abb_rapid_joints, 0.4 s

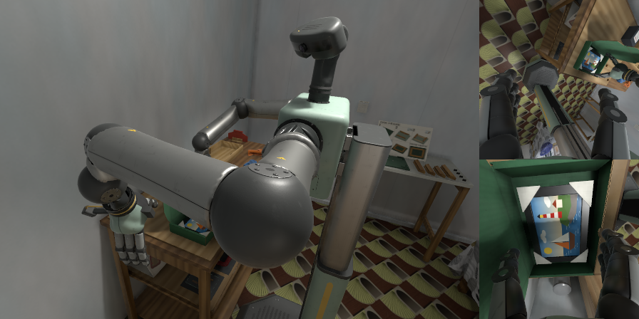R joints 85 12 -110 92 -69 -6 -10, 477 -18 121, 1 0 -100, -100 0 -1, 126, tips 0 -76 145, 23 74 146, 0 74 146, -23 74 147. L joints 41 106 -39 120 -68 33 -133, 375 421 361, 13 -44 -89, 32 -83 45, 126, tips 0 76 145, 23 -74 147, 0 -74 147, -23 -74 147. Torso joints 861. Base. Camera -7 762 798, 34 -84 -43, -92 -40 6
T_ROB_R: MoveAbsJ [85.0,11.6,-110.0,92.0,-68.9,-6.0,-9.6], vmax, fine, tool0;
T_ROB_R: g_MoveTo 126.1;
T_ROB_R: Set_thumb [0.0,-75.8,144.8];
T_ROB_R: Set_index [23.0,74.3,146.2];
T_ROB_R: Set_middle [0.0,74.4,146.2];
T_ROB_R: Set_ring [-23.0,74.5,146.5];
T_ROB_L: MoveAbsJ [41.2,106.4,-38.9,119.6,-67.9,33.1,-132.6], vmax, fine, tool0;
T_ROB_L: g_MoveTo 126.1;
T_ROB_L: Set_thumb [0.0,75.7,144.9];
T_ROB_L: Set_index [23.0,-74.1,146.5];
T_ROB_L: Set_middle [0.0,-74.1,146.5];
T_ROB_L: Set_ring [-23.0,-74.1,146.5];
Set_torso [860.7];
Set_base [0.0,0.0,0.0];

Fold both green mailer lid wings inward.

T_ROB_R: MoveAbsJ [85.0,11.6,-110.1,92.0,-68.9,-6.1,-9.6], vmax, fine, tool0;
T_ROB_R: Set_thumb [0.0,-75.5,144.9];
T_ROB_R: Set_index [23.0,74.0,146.3];
T_ROB_R: Set_middle [0.0,74.0,146.3];
T_ROB_R: Set_ring [-23.0,74.4,146.6];
T_ROB_L: MoveAbsJ [49.4,89.3,-50.9,121.4,-65.5,24.8,-123.4], vmax, fine, tool0;
Set_torso [861.5];
Set_base [0.0,-0.2,0.0];
